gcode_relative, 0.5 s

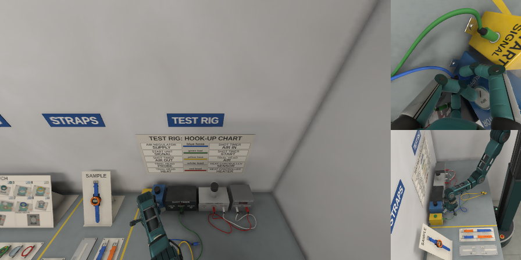R 498 225 833, 50 -6 -87, 86 -12 50, 25, tips 0 29 105, 14 8 137, -14 8 136. Base. Head 0 33. Camera 119 1 1668, 84 0 -55, 0 -100 0

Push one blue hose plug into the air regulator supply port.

G91 G1 X0.0 Y0.0 Z0.0 A0.0 B0.0 C0.0 S46.6
M100 (index) 3.8 2.7 7.7
M100 (middle) 2.2 -1.7 5.1
M100 (base) -0.3 0.0 0.0
